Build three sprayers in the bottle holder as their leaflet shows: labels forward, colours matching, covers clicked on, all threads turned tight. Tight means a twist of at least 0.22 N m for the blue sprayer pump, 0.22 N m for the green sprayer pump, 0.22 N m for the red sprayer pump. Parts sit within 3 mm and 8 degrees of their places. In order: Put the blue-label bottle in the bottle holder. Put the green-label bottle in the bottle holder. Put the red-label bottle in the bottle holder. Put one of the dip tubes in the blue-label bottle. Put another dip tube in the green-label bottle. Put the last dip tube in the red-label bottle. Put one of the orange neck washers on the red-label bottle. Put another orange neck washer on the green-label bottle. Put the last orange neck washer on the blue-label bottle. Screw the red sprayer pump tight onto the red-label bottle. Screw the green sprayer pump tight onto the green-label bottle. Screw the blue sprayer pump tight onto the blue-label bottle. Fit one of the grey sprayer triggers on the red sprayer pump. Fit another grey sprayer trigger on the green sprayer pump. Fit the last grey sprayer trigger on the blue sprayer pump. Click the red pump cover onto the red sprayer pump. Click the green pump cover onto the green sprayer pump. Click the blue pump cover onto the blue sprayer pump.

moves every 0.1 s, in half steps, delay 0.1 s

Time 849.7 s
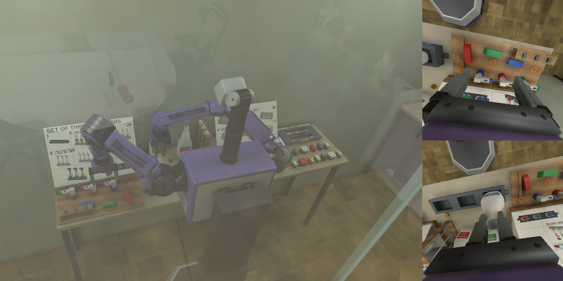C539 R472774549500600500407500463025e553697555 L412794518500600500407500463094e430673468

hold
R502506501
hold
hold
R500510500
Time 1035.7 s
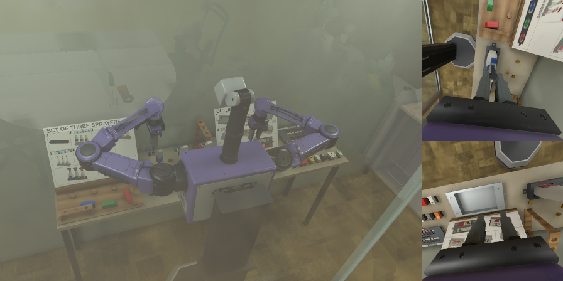C539 R592768592500600500407500462034e662714544 L465755546500600500462500593016e414718482

hold
hold
L499516502
Re500500500 L499534502e499522497
L500548500e498530495
L500548500
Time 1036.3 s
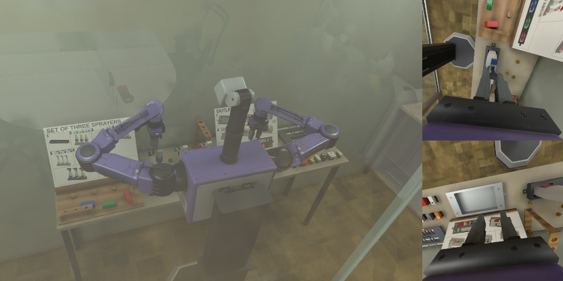C539 R592768592500600500407500462034e662714544 L466758546499600500462499593016e414720482

L500540500
L500530500
hold
hold
L500500500
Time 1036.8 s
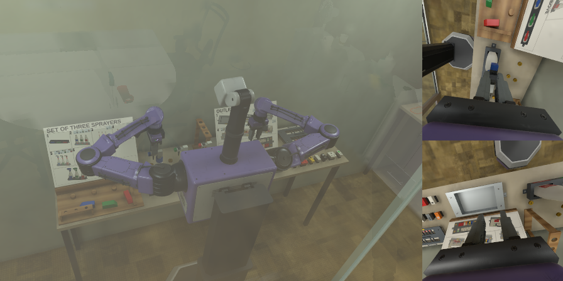C539 R592768592500600500407500462034e662714544 L466766546499600500462499593016e414724481

hold
hold
L500500500500500500516
hold
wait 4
L498480499500502500500
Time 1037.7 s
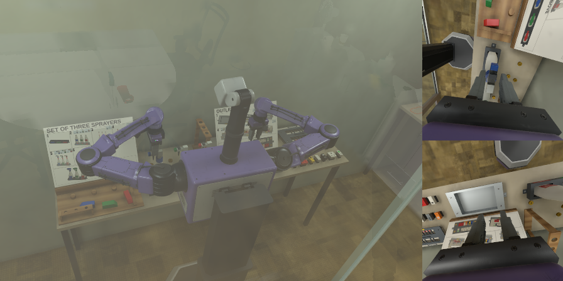C539 R592768592500600500407500462034e662714544 L466766546499600501462499593032e414725481

L494460494500508500500
L470454480500540500500
L444472461498578499506e488504437
L421510444498608499500
L412548440498616499500
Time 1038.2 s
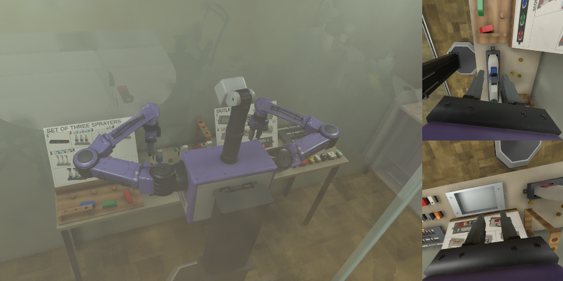C539 R593768592500600500407500462034e662714544 L460760542500600500490500600038e413722477

L423590448500602500500
L440618459500582500500
L455636469499564502500
L462640473499556502500
L464644474502552501500
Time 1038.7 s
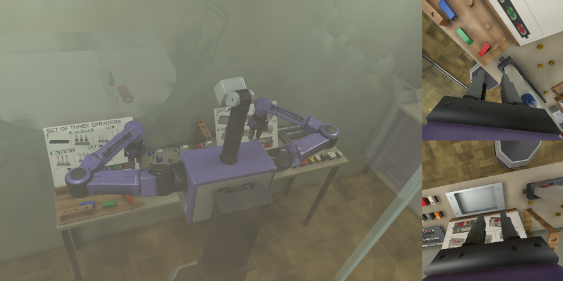C539 R592768592500600500407500462034e662714544 L445782532500600499554500584038e412726456

L464644474502550501500
L465640477502546501500
L468630479502544501500
L477606483502536501500
L483576489502526501500e504522497
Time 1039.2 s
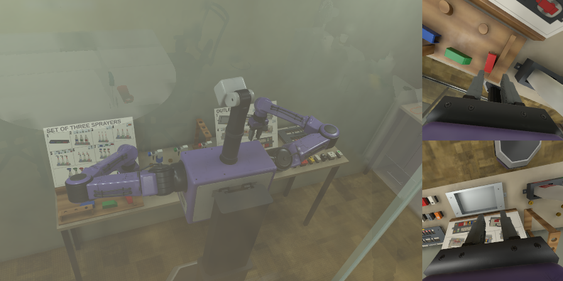C539 R592768592500600500407500462034e662714544 L438812527500600499581500559038e413729452

L491542495e503516499
hold
hold
L502498501500500500500
hold
hold
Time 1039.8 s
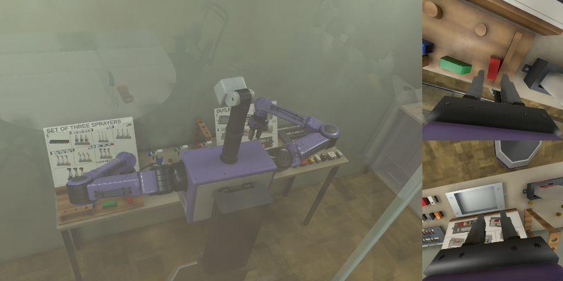C539 R592768592500600500407500462034e662713544 L436820526500600500585500552038e414732452

L501516498
L501532498
L501544498
L500544500
L500542500
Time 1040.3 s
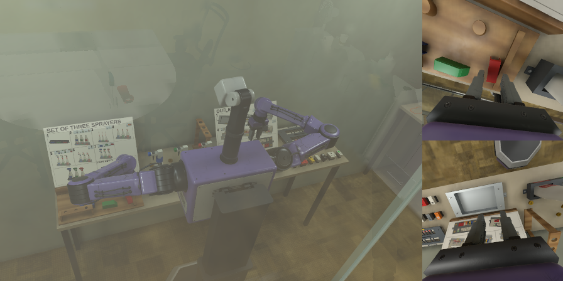C539 R592768592500600500407500462034e662713544 L436825526500600500585500552038e414734453

L500538500
L500524500
hold
hold
hold
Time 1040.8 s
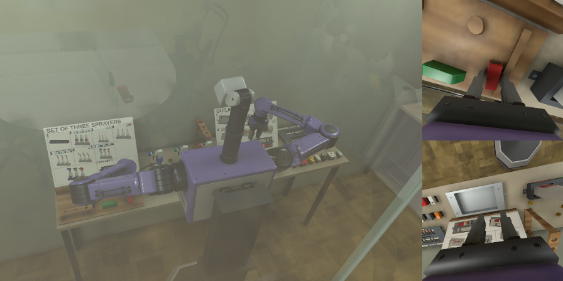C539 R592768592500600500407500462034e662713544 L436831526500600500585500552038e414737455

L498500499500500500462
hold
hold
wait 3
L502478501
L502452501500498500500
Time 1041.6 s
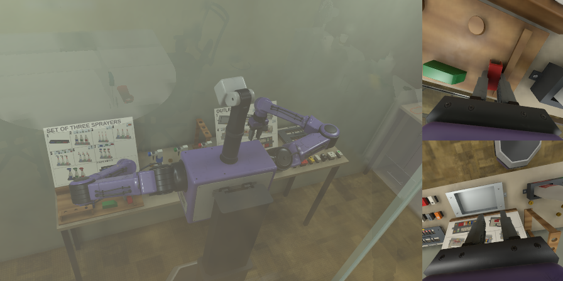C539 R592768592500600500407500462034e662713544 L436831526500600500585500552024e414737455

L511412506501496498500
L519384508501492498500
L529362513502488496500
L535352514502486496500
L539350516500484496500
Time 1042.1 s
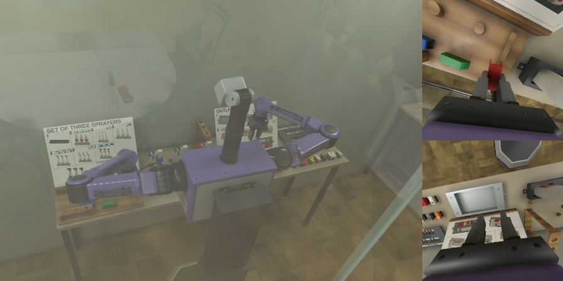C539 R592768592500600500407500462034e662713544 L439812527500600501583499556024e413730451

L542350520500484496500
L547354523500482496500e497492523
L555356525502480496500e494498537
L562360528503476495500e495506556
L571366533503472495500e494502576
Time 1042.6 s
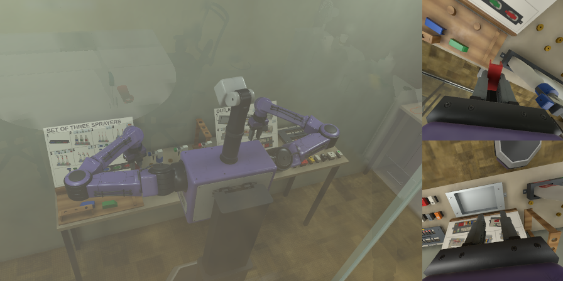C539 R592768592500600500407500462034e662713544 L448780531503600503575496566024e413725453

L589390541506464494500e497500596
L607420550508456493500e504502616
L626458560508450493500
L637486566511446492500
L643502567513442493500
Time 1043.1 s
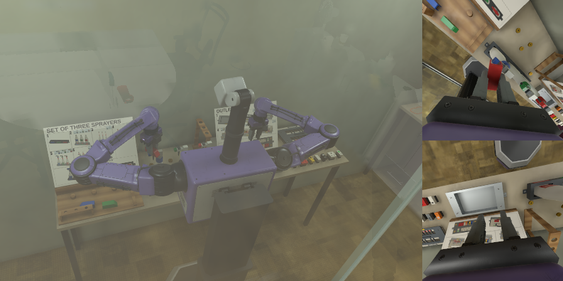C539 R592768592500600500407500462034e662714544 L468758540505599509553490584024e413726474

L643506567514442494500e556496643
L643506567516442495500e568490640
L643506567516442495500e589478640
L643506567517440498500e600468632
L642506566516442500500e619458622
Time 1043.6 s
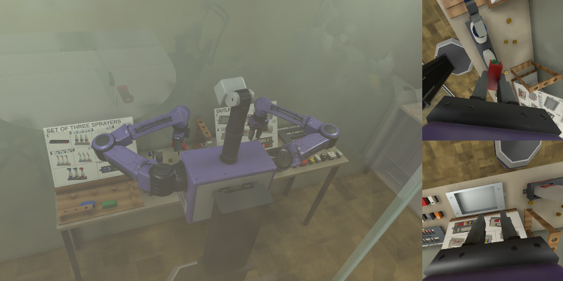C539 R592768592500600500407500462034e661714544 L498759555502598520512480597024e425723505

Re500500500 L638506564516444500500e629454607
L627506559515448501500e632454588
L603502548512456499500e609466563
L574504535509468500500
L540502519
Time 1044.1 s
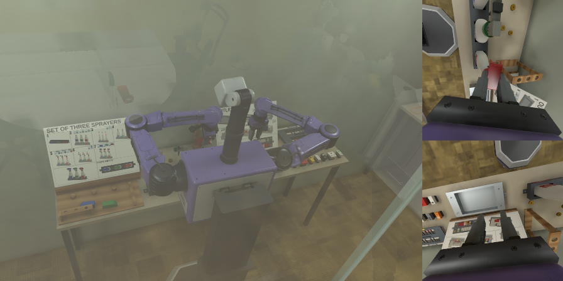C539 R593768592500600500407500462034e661713544 L527760568490595528473470592024e452713528

L516502508
L502500501503498499500
L500500500
hold
hold
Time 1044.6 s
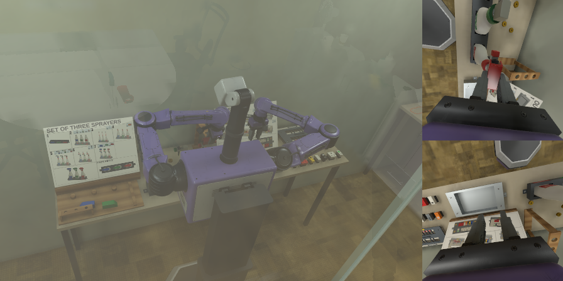C539 R592768592500600500407500462034e662713544 L532761571488595530466468588024e458712530

L500508500498500499500
L500514500
L499514502
L497508505
L497502510498500499500
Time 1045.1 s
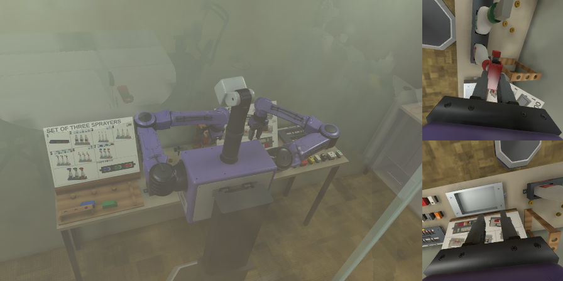C539 R592768592500600500407500462034e662713544 L532762571488595530466468588024e458713530

L496502512495500497500
L496500512483500493500
L496500507470500489500e499520502
L497502505461498488500
L498504504459498492500
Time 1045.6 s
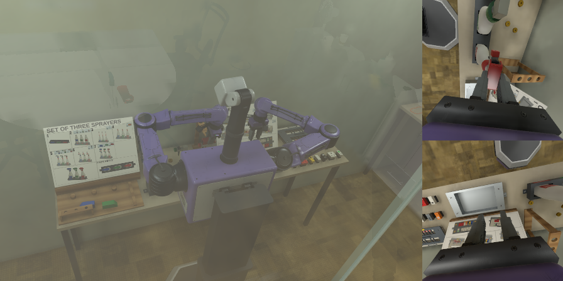C539 R593768592500600500407500462034e662713544 L531763573492597521465477591024e458714531

L499510502465498502500
L503510499473498508500
L502512496485498508500
L499512493495498502500
L497510494499498497500
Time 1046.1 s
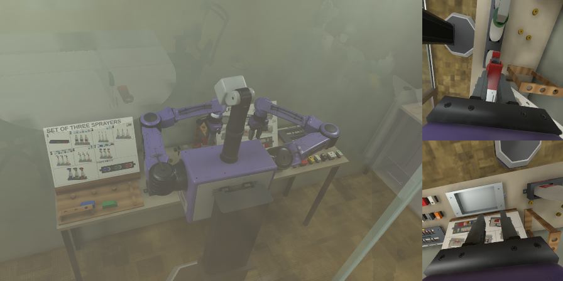C539 R593768592500600500407500462034e662713544 L532765573491600496463500593024e464714533

hold
hold
hold
hold
L500502500504500493500
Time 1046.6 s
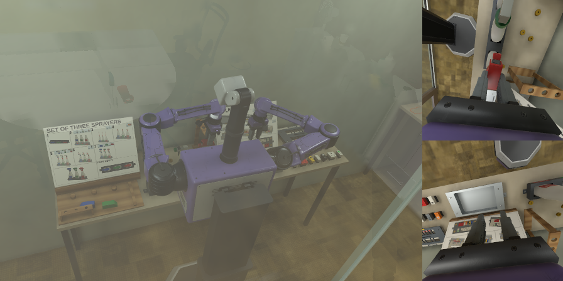C539 R592768592500600500407500462034e662713544 L531766573493600496462501593024e463715532

L496506498505500487500e472530492
L496512498506500485500
L496516498
L500518500503500495500
L502518501
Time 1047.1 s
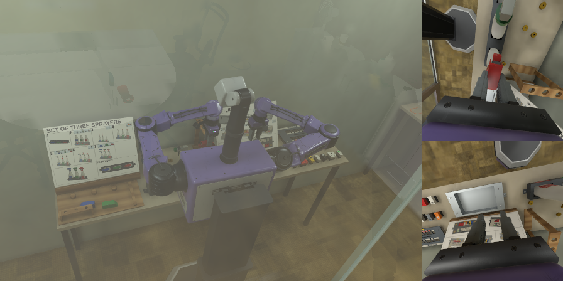C539 R592768592500600500407500462034e662713544 L531768572500600499462501593024e459720531

L500522500
L498526499
hold
L500526500
hold
hold
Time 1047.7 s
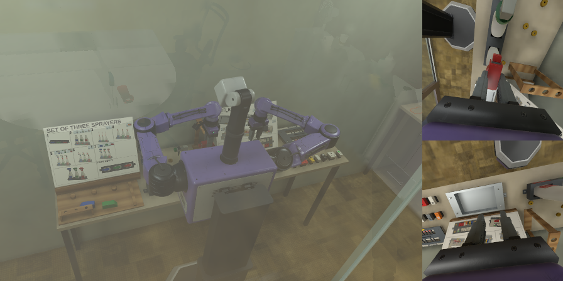C539 R593768591500600500407500462034e662713544 L531768572501600501462500593024e458720531

L500514500
L500502500497500501514
L499500502
hold
hold
hold
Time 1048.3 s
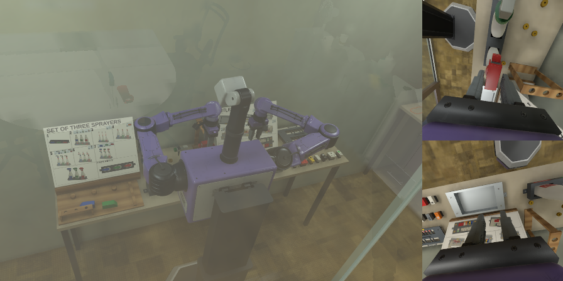C539 R592768592500600500407500462034e662713544 L531769573501600499462501593038e458720531

hold
hold
hold
hold
L501478498
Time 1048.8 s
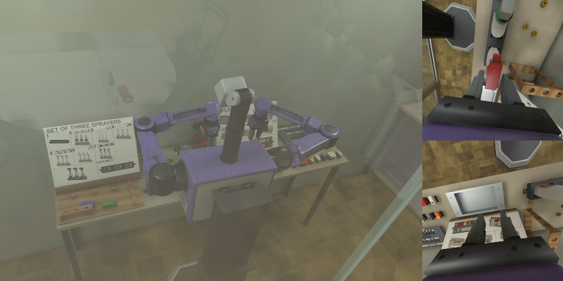C539 R592768592500600500407500462034e662713544 L531768573501600499462501593038e458720531

L497454496e503472499
Re500502500 L486420492e490454493
L466406482e473446483
L429426462e436458466
L392468443499502502500e399482442
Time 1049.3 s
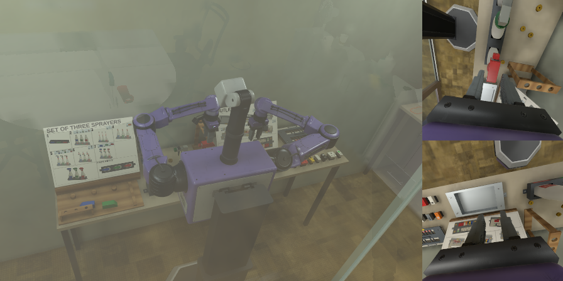C539 R593768592500600500407500462034e662714544 L529757572501600500462500593038e456713530

L366502429e381510425
L358512427e377516408
L360514426498502499500e384520395
L362514427e395524386
L363514425497504501500e407524376
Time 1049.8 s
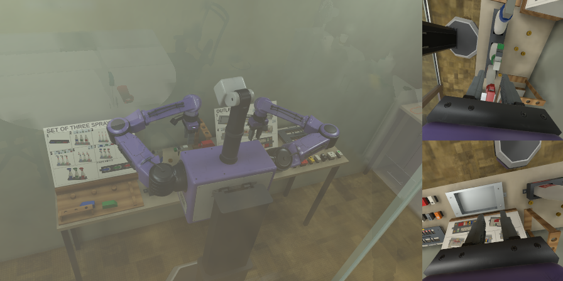C539 R592768592500600500407500462034e662714544 L503754558501600500463500593038e432713513

L360516426e417524363
L360518426e430524354
L362522427499502502500e446524349
L367536427
L372552430
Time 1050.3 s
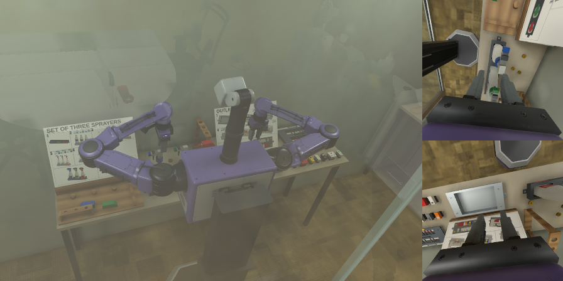C539 R592768592500600500407500462034e662713544 L473757542501600500465500594038e415719483

L383576435
L392596443499502502500
L403612448
L410618452499502502500
L413622454499502502500
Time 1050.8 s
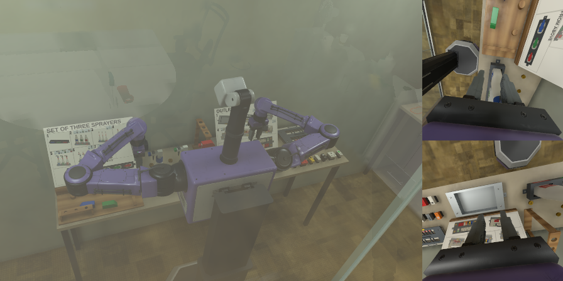C539 R592768592500600500407500462034e662713544 L448774529501600500466500594038e413722452

L415622455
L415624455
L415622455
L418620454501502503500
L422612459
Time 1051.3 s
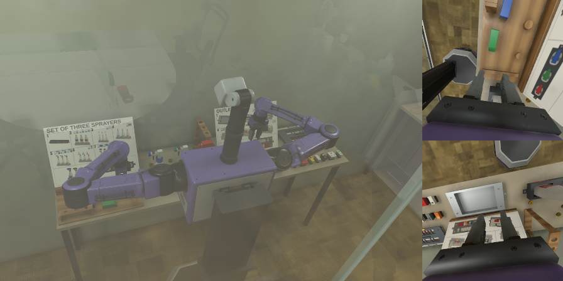C539 R592768592500600500407500462034e662713544 L429801519501600500467501594038e415722440

L438592467
L454566476
L475536487
hold
hold
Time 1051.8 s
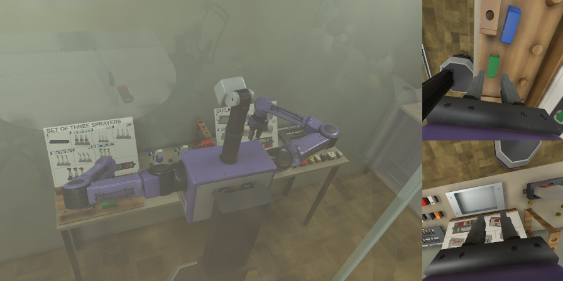C539 R592768592500600500407500462034e662713544 L416819512500600500468500595038e416723439

L500500500500500500500
hold
hold
L502514501
L502530501
L503544499
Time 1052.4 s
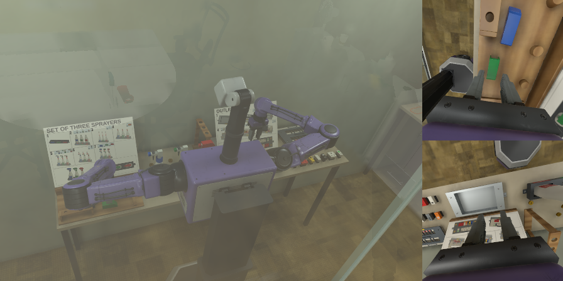C539 R592768592500600500407500462034e662713544 L416820512500600500468500595038e416723440

L501546498
L500542500
L500536500
L500522500
hold
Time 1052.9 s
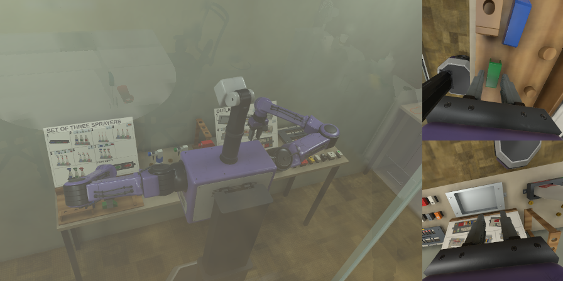C539 R592768592500600500407500462034e662713544 L416829512500600500468500595038e414726444

L500502500
hold
L500500500500498500462
hold
hold
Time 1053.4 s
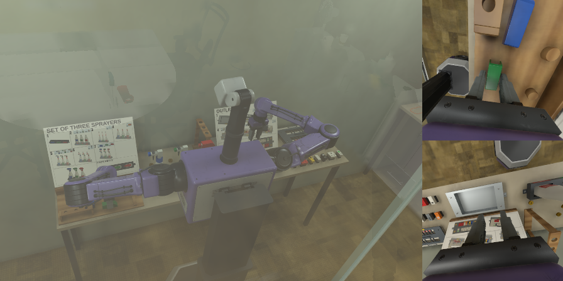C539 R592768592500600500407500462034e662713544 L416831512500600500468500595024e414726445

hold
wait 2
L500480500
L505458503
L521424511502500501500
L542402520504500500500
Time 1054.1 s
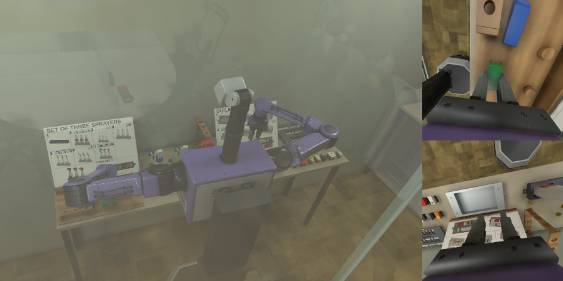C539 R592768592500600500407500462034e662713544 L417827512500600500467500594024e415725443

L558384531506500501500
L569380537506500501500e504482484
L571378540507500504500e500486496
L573376541507500504500e497490505
L573376541508500502500
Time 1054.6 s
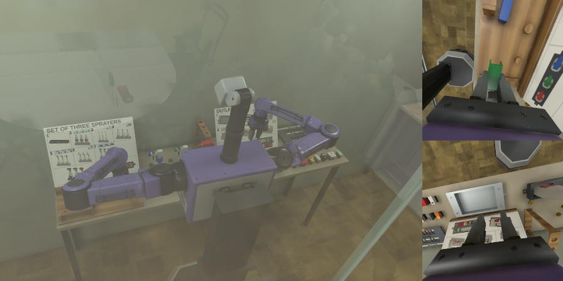C539 R592768592500600500407500462034e662713544 L430801519498600505467494594024e416721438

L574376539506500501500
L574378539506498501500
L574378539506498501500
L575378542506500501500e482502572
Re502508501 L579384544508500502500e483504591
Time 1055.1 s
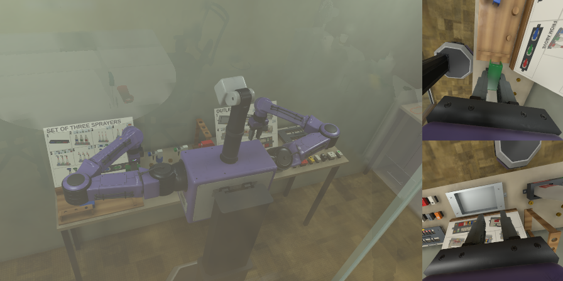C539 R592768592500600500407500462034e662713544 L446774528496599511466488593024e414720444

L595410551510500503500
L613442560512498504500
L627474568512498504500
L632492572513500505500e521500670
L633502573513500505500e539502666
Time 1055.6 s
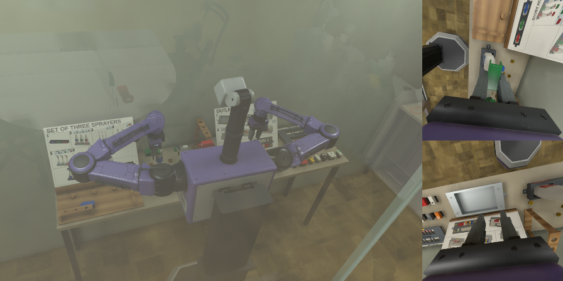C539 R592768592500600500407500462034e662714544 L468759540492598518466480592024e412721469

L632506570514500503500e556500659
L627506568514498503500e566490644
L620504564514498503500e571488626
L597502552512500502500e567490596
L572502536509500500500e551494566
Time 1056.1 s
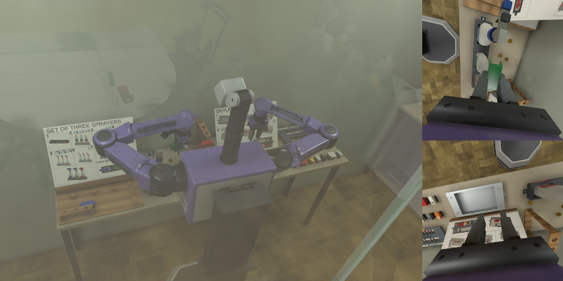C539 R592768592500600500407500462034e662714544 L495760555488596527466471589024e424719503

L538502518e528502533
L514500508503500499500
hold
L500500500
hold
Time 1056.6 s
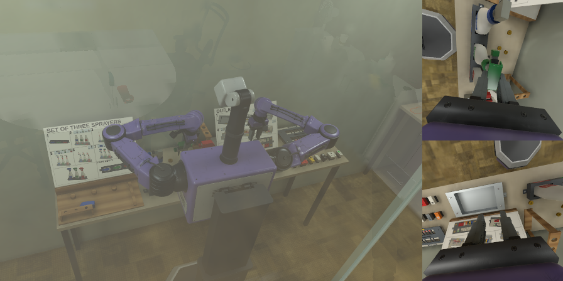C539 R592768592500600500407500462034e662714544 L502760558488595530466468588024e431718512

L502502501
L500508500
L498516499
L496514500
L494508506
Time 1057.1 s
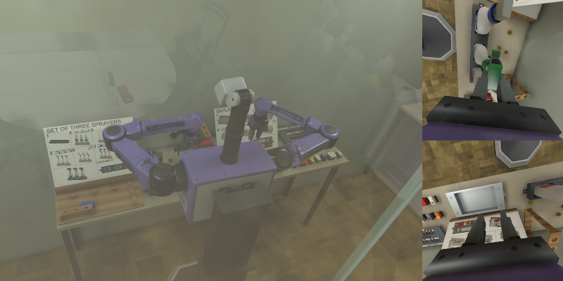C539 R592768592500600500407500462034e662714544 L502762558488595530466468588024e431719512

L494502511498500499500
L495502513495500497500
L497502510481500492500
L496502507470500489500
L497500505461498488500e512500516
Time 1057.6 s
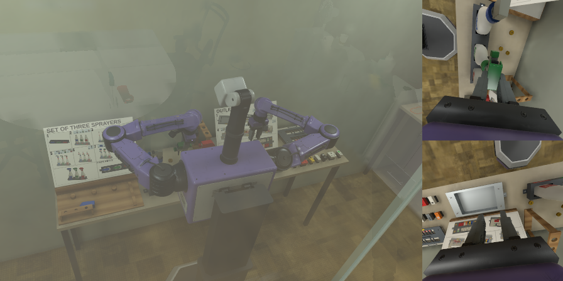C539 R593768592500600500407500462034e662714544 L501763560491597524465474590024e431720512

L500502504461498493500
L502508501463498501500
L501512498471498507500
L500512496483498507500
L498512495495498502500
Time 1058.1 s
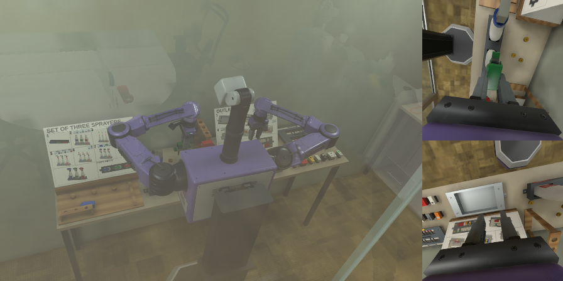C539 R592768592500600500407500462034e662713544 L501765561492600497463500593024e435718516

L498510495
hold
hold
hold
hold
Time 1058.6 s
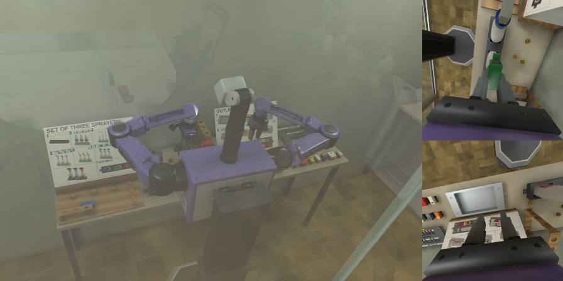C539 R592768592500600500407500462034e662713544 L501766560492600496463500593024e435718517

L498502499502500492500
L496506498505500487500
L495512497506500485500
L496516498
L498518499
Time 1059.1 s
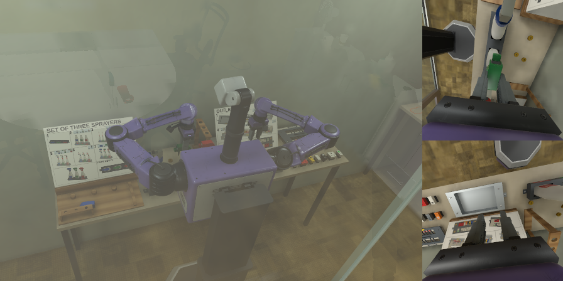C539 R592768592500600500407500462034e662713544 L501767560499600499463501593024e433721514

L502518501501500498500e497522496
L500518500
L498524499
hold
hold
